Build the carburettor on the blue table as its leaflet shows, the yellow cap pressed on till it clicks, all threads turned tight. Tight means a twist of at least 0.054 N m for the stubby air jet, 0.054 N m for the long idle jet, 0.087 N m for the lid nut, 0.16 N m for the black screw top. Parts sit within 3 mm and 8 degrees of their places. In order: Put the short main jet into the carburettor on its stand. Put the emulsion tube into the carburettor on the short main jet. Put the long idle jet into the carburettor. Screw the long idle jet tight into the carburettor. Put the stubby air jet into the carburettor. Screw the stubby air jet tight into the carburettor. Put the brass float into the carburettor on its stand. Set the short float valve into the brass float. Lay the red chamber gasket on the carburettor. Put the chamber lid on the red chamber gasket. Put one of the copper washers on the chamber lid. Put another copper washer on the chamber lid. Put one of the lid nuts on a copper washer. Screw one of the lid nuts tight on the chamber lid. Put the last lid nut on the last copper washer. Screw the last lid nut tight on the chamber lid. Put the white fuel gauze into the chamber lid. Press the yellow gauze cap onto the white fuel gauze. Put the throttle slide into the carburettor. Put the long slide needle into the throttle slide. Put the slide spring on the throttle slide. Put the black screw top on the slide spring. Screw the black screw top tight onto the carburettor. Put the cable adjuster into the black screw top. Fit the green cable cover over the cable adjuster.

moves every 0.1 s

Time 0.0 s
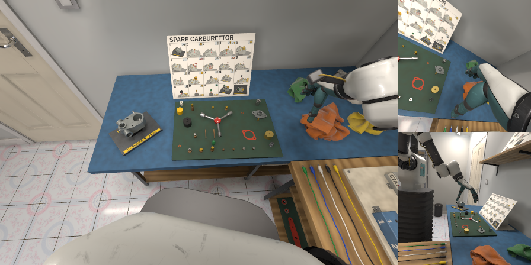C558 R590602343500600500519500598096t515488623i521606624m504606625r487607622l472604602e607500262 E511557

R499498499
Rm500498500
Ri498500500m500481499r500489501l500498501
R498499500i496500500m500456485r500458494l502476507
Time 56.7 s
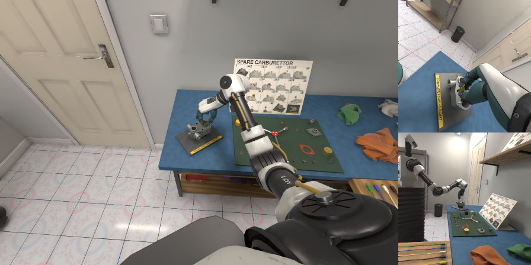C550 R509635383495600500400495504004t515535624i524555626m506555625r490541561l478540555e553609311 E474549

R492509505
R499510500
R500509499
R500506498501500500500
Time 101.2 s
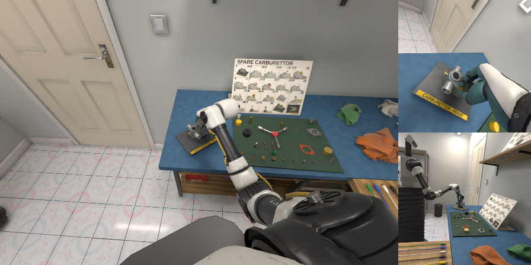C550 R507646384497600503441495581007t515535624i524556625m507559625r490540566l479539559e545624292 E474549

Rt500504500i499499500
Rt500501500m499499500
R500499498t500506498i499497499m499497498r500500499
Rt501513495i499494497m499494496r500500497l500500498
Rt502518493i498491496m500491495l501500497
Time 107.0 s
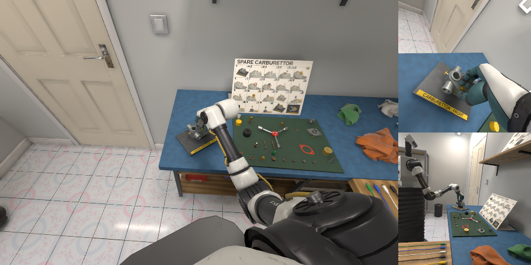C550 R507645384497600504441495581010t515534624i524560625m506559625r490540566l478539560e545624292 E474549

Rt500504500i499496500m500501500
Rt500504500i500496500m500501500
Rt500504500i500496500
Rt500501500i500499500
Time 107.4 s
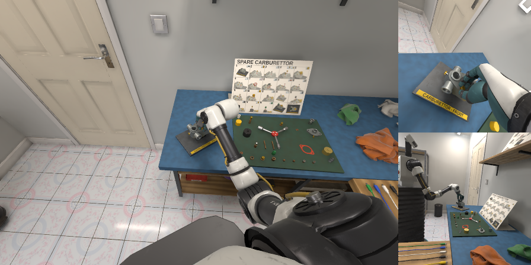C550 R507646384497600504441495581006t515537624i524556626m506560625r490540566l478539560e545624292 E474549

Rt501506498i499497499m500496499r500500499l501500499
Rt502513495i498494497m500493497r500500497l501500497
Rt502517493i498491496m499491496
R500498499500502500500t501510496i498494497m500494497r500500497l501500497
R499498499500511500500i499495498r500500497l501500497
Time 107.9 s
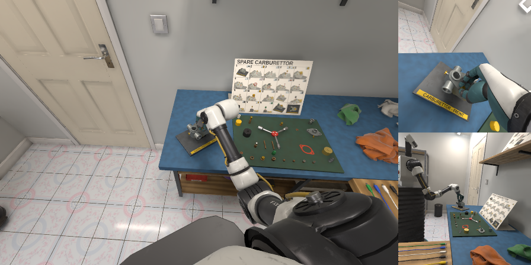C550 R507646384497600503442495581002t515540623i524555625m506558625r490540563l479539557e545624291 E474549

R499498499500521500500m500495498
R499498498500530499500r500500497l500500498
R499498498500534499500r500500497l500500498
R499498499500536499500
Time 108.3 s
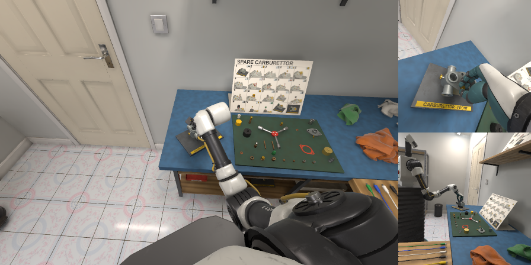C550 R507646384498600504476496597002t514539623i524555625m506558625r491540560l479539554e535626287 E474549

R499498499500535500500t502510496m500494497r499501498l500501498
R499498499500535499500t503509497m500494498r499501498
R499498499500535499500
R500498499500533499500r500501499l500501499
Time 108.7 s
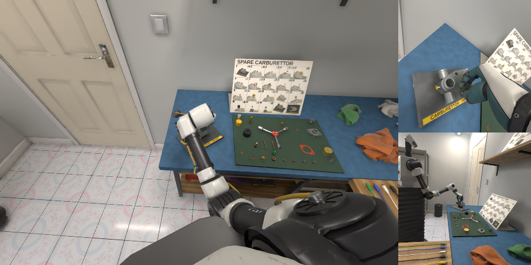C550 R507646384501600504525496597002t513540623i524554624m506559625r490540557l479540552e522625285 E474549

R500498499500529499500
R501498499500518500500t504510497m499492497r500501499l500501499
R501499499t505512496i498496499m499491496r500501499
Rt506514495m499490495
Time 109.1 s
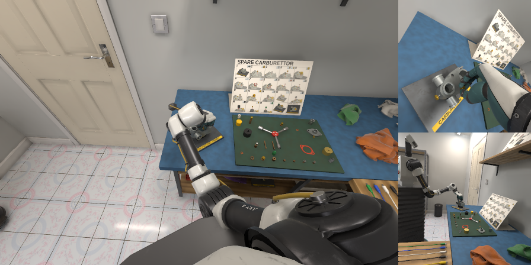C550 R507646384502600504550496587001t513540623i524553624m506559625r490541556l478541551e517622287 E474549

R501499498500500499500t506515494i498495498r500502499
Ri498494498
Rm500490496
hold
Rt503507498i499497499m500495498
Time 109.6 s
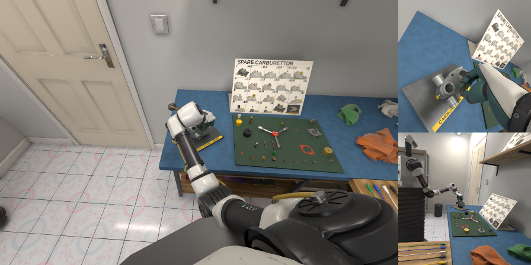C550 R506646384502600504550495586001t513540623i524553625m506559625r490543556l478542551e516622287 E474549

Rt499500500i500500499m500500499
Rt500498500i500502500m500502500
R502499499t500496500i500505500m500504500
Rt501496500m500504500
hold
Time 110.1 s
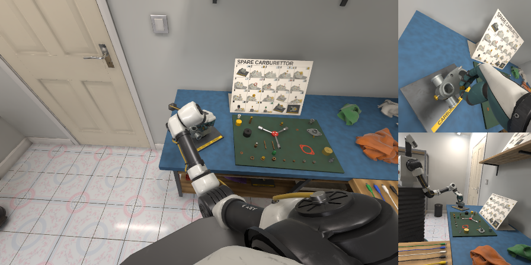C550 R507646384503600504550495586009t513536623i524559625m506563625r490543556l478542551e516622287 E474549

Ri500501500m500499500
Rm500499500
hold
Rm500499500
Ri499499499
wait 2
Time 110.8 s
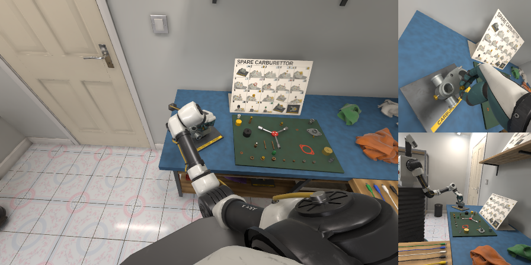C550 R507646384502600504550495587009t513536623i523560624m506561625r490543556l478542551e516622287 E474549

R499498498500486500500i500498500
R500498498500471500500
R502498498501461501500
R502498499501457501500
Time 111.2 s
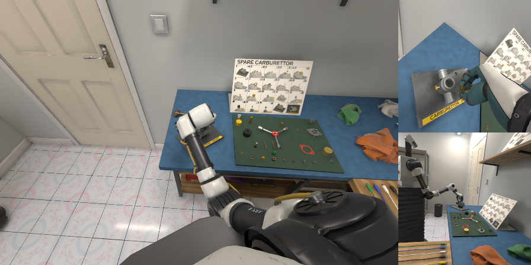C550 R507646384500600505512495599009t513536623i524559625m506561625r490543556l478542551e523625285 E474549

R501498499500455500500
R501498499500454500500
R501498500500458501500
R501498500500464501500
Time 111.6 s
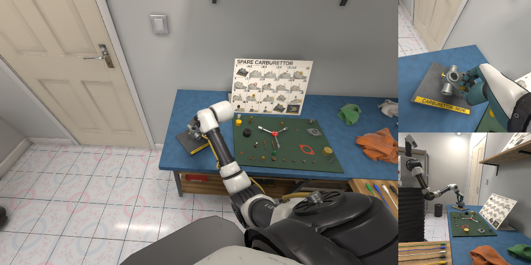C550 R507646384498600504453496588009t513536623i524559625m506561625r490543556l478542551e540625289 E474549

R500497499500477501500
hold
hold
Rt502501501i500501500m501496500r500497510l501497509
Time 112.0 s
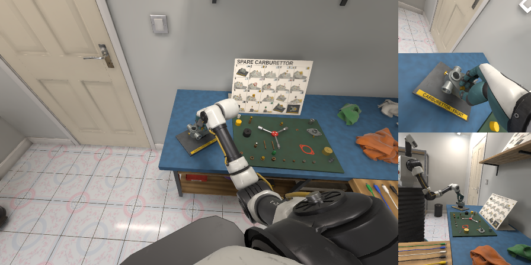C550 R507645384497600503441495581009t513536623i524558625m506561625r490543556l478541551e545624292 E474549

hold
Ri500502501m500495500
Rt501503501i500502501m500500499
Rm500501499
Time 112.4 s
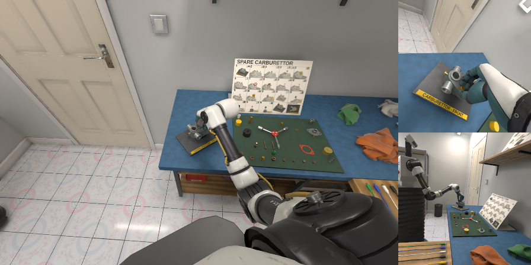C550 R507645384497600503441495581007t515537625i524561626m506559625r490540565l479538560e545624292 E474549

Rt500501500i500499500m500499500
Rt500504498i500497499m500495499l500501499
Rt501507497i499495499m500494499r500500497l500500497
R499499499501502500500i499496499m500495498l501500497
R499498499501511500500t501508497i499496499m500495498r500500497l501500497
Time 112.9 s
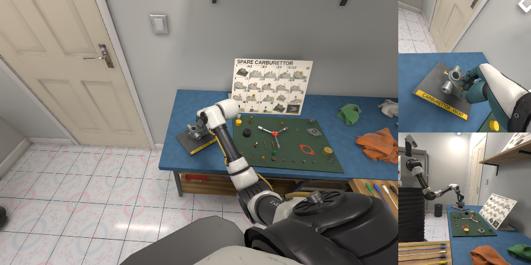C550 R507646384497600504443495582004t515538624i523558625m507557625r490540563l479539557e545624292 E474549

R499498498500521500500t501510497m499494498r500500497l501501497
R498498498500529500500t501512496i499495498m499494497
R498498498500534499500m499493497r500500497l500500498
R498498499500536499500t502513496i499495498r500500497l500500498
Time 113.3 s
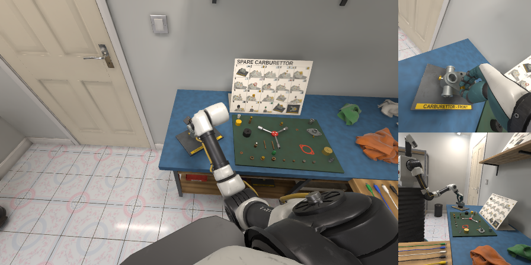C550 R507646384498600505482495598002t513539623i523557625m506557625r491540560l479539554e535626287 E474549

R498498499500536499500t504514495i499494498m500492496l500500498
R499498499500535500500t505516494i499494498m500491496r500501498l500501498
R499498500500535500500t506515494
R499498500500533499500t507515494i498493498m500490495r499501499l500501499
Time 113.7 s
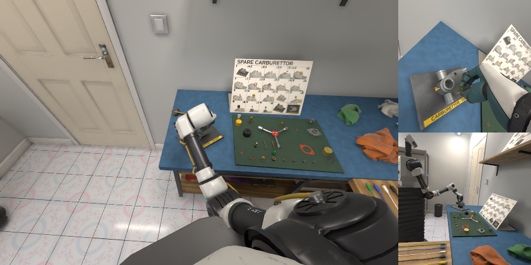C550 R507646384500600504530496595001t511540623i524556624m506556625r491541557l479540552e522625285 E474549

R499498500500529499500t507510497i499497499m500492497r499501499l500501499
R499498500500518499500
R500498499500508500500t508512496i499497499m499491496r500501499l500501499
Rt509515494i498495498m499491495r500501499
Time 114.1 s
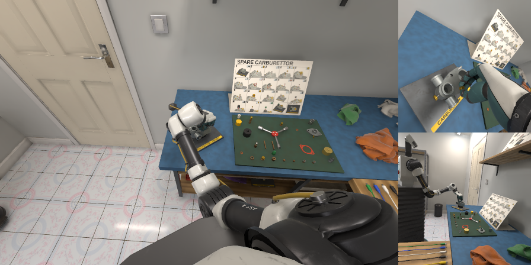C550 R507645384502600504550495586001t512540624i524557625m506553624r490542556l478542551e516622287 E474549

Rt509517493i498493497
Ri498492497m500495498r500501499
Rt509516494i497490496m500498499
hold
Rt505508497i498495498m500499499
R499498500t500500499i501500500m500500499
Rt500498500i501502500m500502500
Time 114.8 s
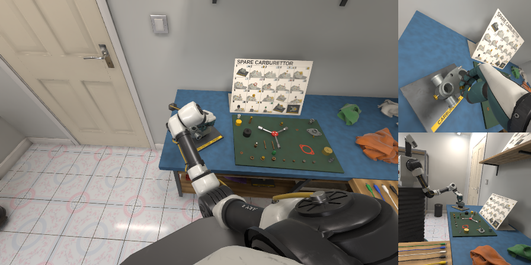C550 R507646384502600504550495586000t512540623i524558625m506551622r490543556l478542551e516622287 E474549

Rt500496500i500504500m500505500
Rt502494501i500506500m500509502r500498502l500499501
Rt503493501i499506500m500512503r500499504l501497503
Ri499501500m501511503r500497505l501498505
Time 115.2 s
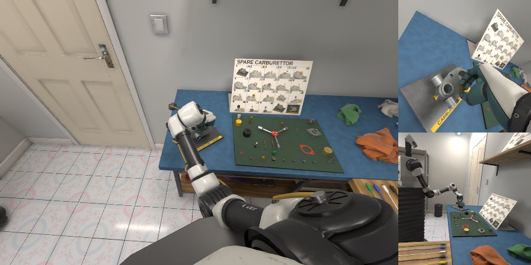C550 R507645384502600504550495586012t513534624i524564625m506559624r490541557l478541552e516622288 E474549

Rm501506502r500499506
Rm500501500l500500502
Rm500498500r500500504l500500502
hold
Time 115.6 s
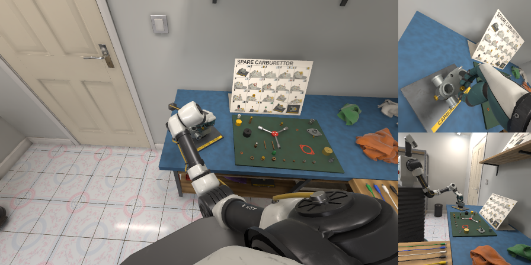C550 R507645384502600504550495586017t515531624i524563625m506564625r490540563l479539556e516622287 E474549

Rr500500502l500500502
Rr500500502l500500502
R500498499500498500500i500501500l500500502
R500498499500486500500t501505499i500499500m500498499r500501500
R500498498500472500500t501500500i500501500m499500500
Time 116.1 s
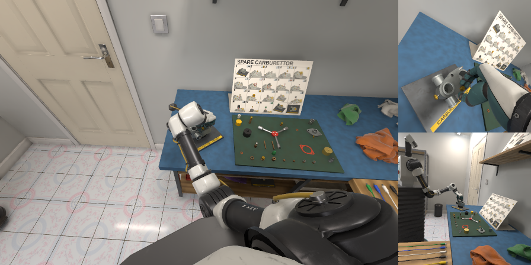C550 R507645384502600504544496590016t515532624i524563625m506562625r490540566l478539559e518623287 E474549

R501499498500461500500t501506499i500498500m500497499r500500499
R502498499501457500500t500498501i500500501m500501501r500500501
R502498499501455500500
R501498499500455500500
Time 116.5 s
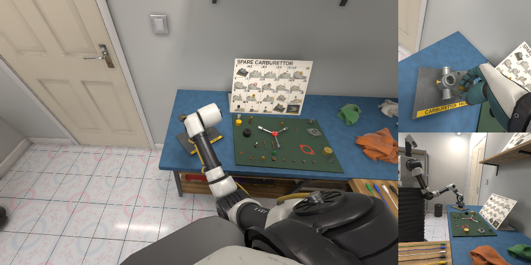C550 R507646384500600505487495599014t515533624i524563626m506562625r490540566l478539559e531626286 E474549

R500498499500458501500
R500498499500463501500
R500498499500478501500
hold
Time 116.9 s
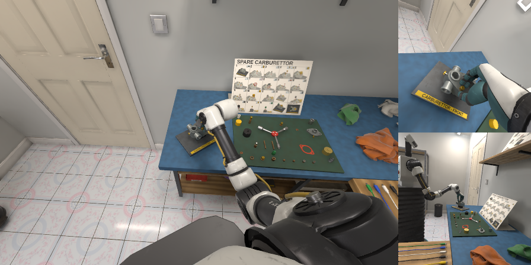C550 R507645384497600504442495581016t515532625i524563626m506562626r490541566l478539559e544624291 E474549

hold
Rt500506500i500493500m500494500
R500499498500500500500
Rt500506500i500493500m500494500
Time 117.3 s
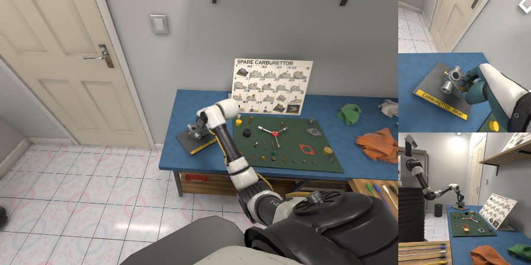C550 R507645384497600504441495581008t515535625i524558626m506559626r490541566l478539559e545624292 E474549

Rt500506499i500495499m500499499
R500499499500501500500t500504500i500498499
R499499498500511500500t500507498i499494498m500495498r500500499
R499499498500522500500t501513495i498491497m499491497r500500497l501500498
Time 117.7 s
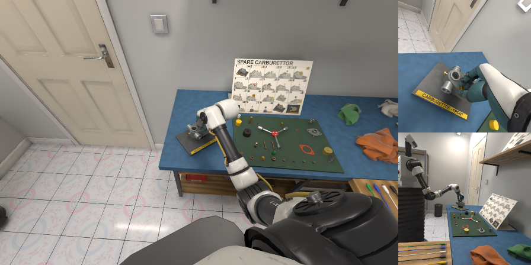C550 R507645384497600504446495584004t515538625i524557626m506558625r490541566l478539559e544624291 E474549

R498499498500530500500t502517493i497488496m499490496
R498499499500533499500t503518493r500500497l501501497
R499499499500535499500r500500497
R499498499500536499500m500491496l500500498
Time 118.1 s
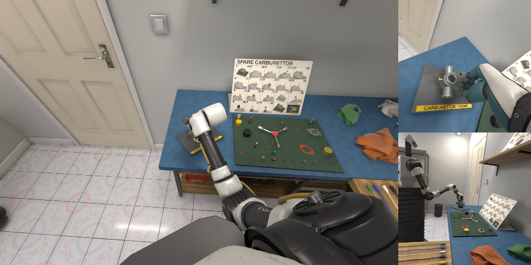C550 R507646384499600505487495599000t512540624i524554626m505556625r490541563l479540556e531626286 E474549

R499498499500536499500r500500497l500500498
R500498500500535499500
R500498499500533500500m500490495r500500497l500501498
R500498499500529500500
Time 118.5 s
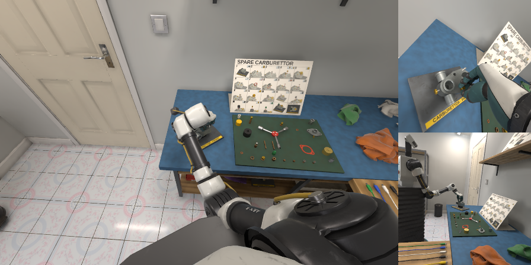C550 R507645384501600504536495593000t510540624i524552625m506557626r490540560l479540554e520624286 E474549

R501498499500518499500t509516493i498494497r500501497l500501498
hold
hold
Rt511516494i499496498r499501499l500501499
hold
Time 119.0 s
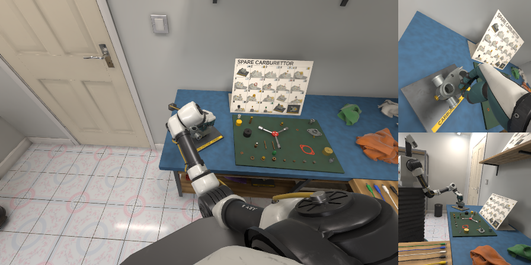C550 R507646384503600504550495586000t509540623i524550624m507557625r490542557l478542551e517622287 E474549

R501498498
Rt511517494m499488495r500501499
Rt506508497i499498499m499494497
Rt499500500i500499500m500499500r500499500
Rt500497500i500502500m500502500r500499501
Rt500496500i500504500m500504500
Rt502493500i501510500m500507500r500499502l500499502
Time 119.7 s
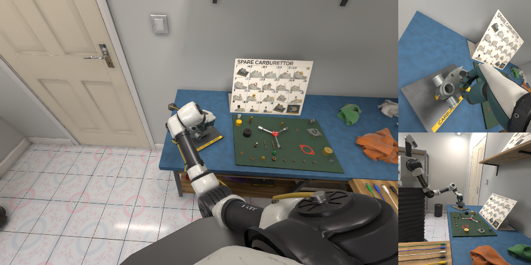C550 R507646384503600504550495586002t509538623i525552624m506559625r490541557l478542551e516622287 E474549

Rt504493501i499512501r500500504l500499503
Rt504495501i499511501m500503500r500499503l501498505
Rt504498501i498505501m500499500r500499506l500499503
Ri500500501l501498503
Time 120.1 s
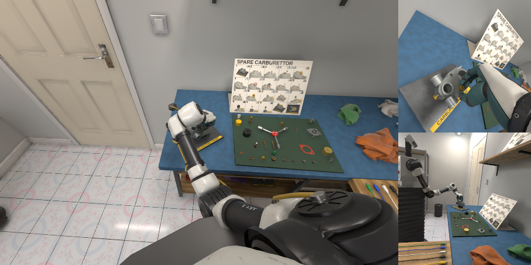C550 R507646384503600504550495586018t513531624i524565625m506564625r490540561l478540556e516622287 E474549

Ri500498500r500500504l501499503
Rr500500502l501499503
Rr500500502
Rr500500501
R500497499
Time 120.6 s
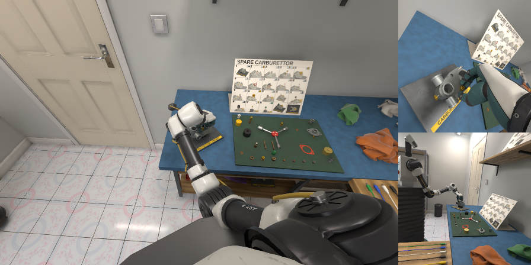C550 R507646384503600504550495587016t515531624i524563625m506563625r490540566l479539559e516622287 E474549

R500490499
R500482499
R500480498500499501500
R502484497500498500500t500496500i500504500m500504500
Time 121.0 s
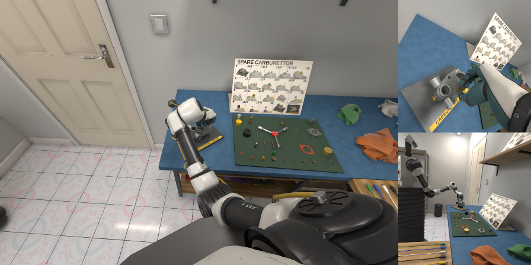C550 R507641384502600504549495587016t515531624i524563625m506563625r490540566l479539559e516621289 E474549

R505489497500494500500
R508492497500491500500m500503500
R512496495500485500500
R517497493500479500500
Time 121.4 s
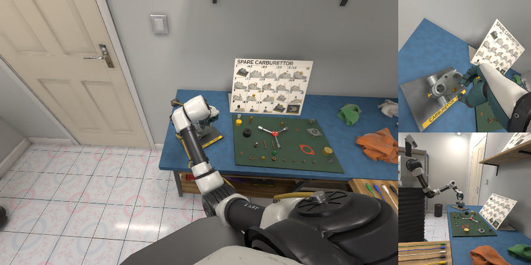C550 R510638383501600504538496593024t514527624i524567625m506567625r490540566l479539559e520623288 E474549

R524499491500472500500
R529498489501466500500
R532498488501463500500
R531497488500463500500
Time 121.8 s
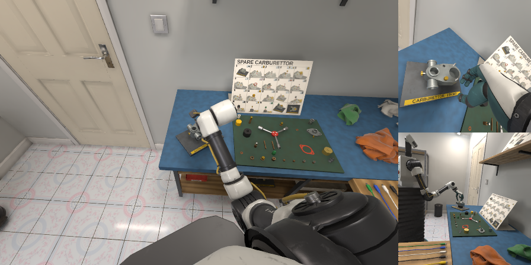C550 R521638379500600505494495600024t515527624i524567625m506567625r490540566l479539559e545627285 E474549

R526498490500468500500
R520498491500474501500
R514498493499481501500
R511498495499485501500
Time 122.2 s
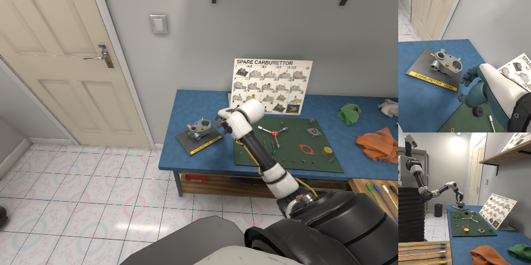C550 R529638376498600505457495590024t515527624i524567625m506567625r490540566l479539559e574619286 E474549

R516499495500481501500
R522499493500474500500
R523498492500474500500
R520498493500478501500
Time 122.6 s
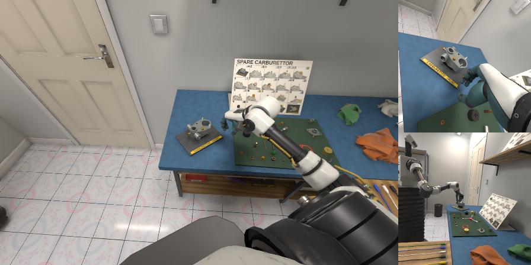C550 R537638373497600503431496572024t515527624i524567625m506567625r490540566l479539559e597601287 E474549

R515498495500483501500
R513498496500485500500
R515499494500481500500
R521499492500475500500
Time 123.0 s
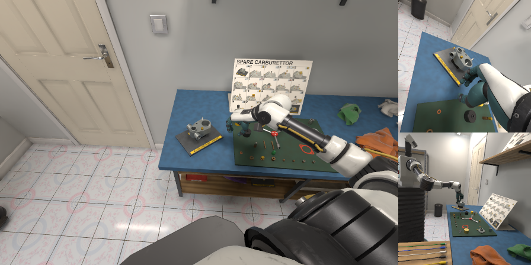C550 R543638371496600503415496552024t515527624i524567625m506567625r490540566l479539559e607584290 E474549

R519498493500478500500
R513498495499485501500
R513498494499485500500
R517498492500480500500
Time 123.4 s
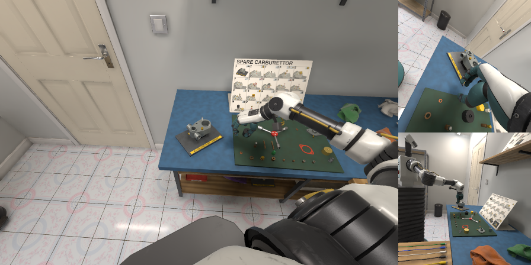C550 R550638369495600501404495528024t515527624i524567625m506567625r490540566l479539559e609576293 E474549

R518498492500479500500
R515498493500483500500
R513498493500484500500
R514499493500483500500
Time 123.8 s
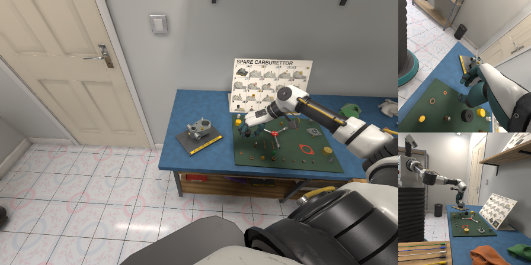C550 R557637366495600500400495502024t515527624i524567625m506567625r490540566l479539559e608575294 E474549

R516499491500481500500
R518499490500480499500
R515498492499482499500
R511499493499486500500
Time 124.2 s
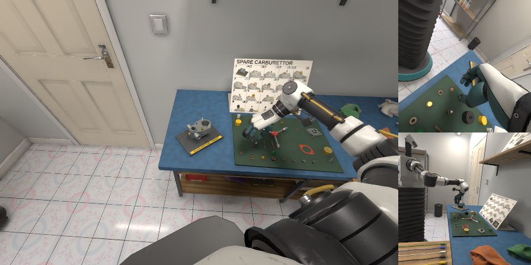C550 R564638363495600499403495475024t515527624i524567625m506567625r490540566l479539559e606579296 E474549

R514499492500483500500
R521499488500476499500
R520498489500477499500
R514498491500483499500
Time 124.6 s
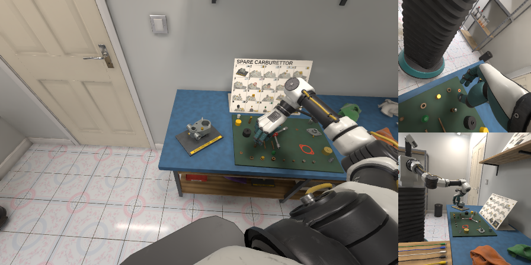C550 R571638359495600498414495449024t515527624i524567625m506567625r490540566l479539559e603583298 E474549

R511503493500486499500
R512510492500485500500
R511525492499486500500
R509539494500489499500
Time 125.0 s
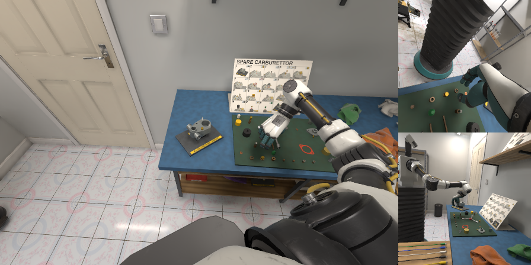C550 R577642357496600497426495433024t515527624i524567625m506567625r490540566l479539559e599588299 E474549

R504539496500493499500
R501527498
R500517499500499499500
R500513498
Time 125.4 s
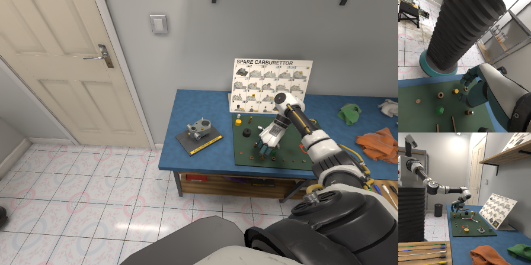C550 R578656356496600496431495428024t515527624i524567625m506567625r490540566l479539559e591596300 E474549

R499508498
hold
hold
hold
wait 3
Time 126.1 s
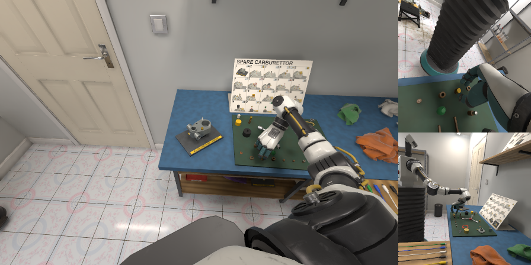C550 R578658356497600496431495428024t515527624i524567625m506567625r490540566l479539559e590598300 E474549

R498505499
R497512499
R497515499
R498512499
